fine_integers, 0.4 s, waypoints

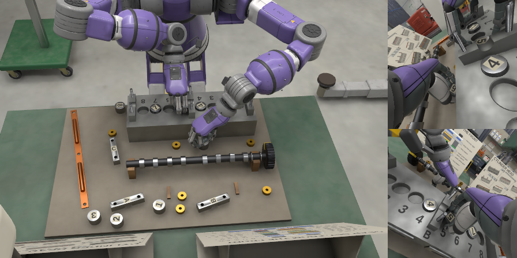R 385 -7 103, 0 0 -100, 100 1 0, 38, tips 15 20 125, 24 73 125, 7 74 125, -10 41 65. L 490 58 43, 0 0 -100, -33 94 0, 30, tips 15 -23 125, 24 -69 125, 6 -68 125, -10 -40 66. Base. Camera 1260 -48 1001, -65 6 -76, 8 100 1
38458,-694,10299,22119,22299,-78,3837,1534,2004,12453,2421,7308,12508,652,7374,12486,-983,4072,6478,48967,5832,4277,-5275,30963,42,3023,1490,-2335,12452,2406,-6880,12513,608,-6837,12546,-1040,-4018,6553,0,0,0

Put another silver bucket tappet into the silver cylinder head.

38468,-698,11395,22120,22299,-78,4391,1534,1697,12371,2321,7608,12508,652,7580,12485,-986,4049,6580,48965,5827,4301,-5276,30962,40,1249,1690,-4735,11752,2206,-5780,12213,608,-5737,12146,-1040,-4024,6027,0,-16,-1
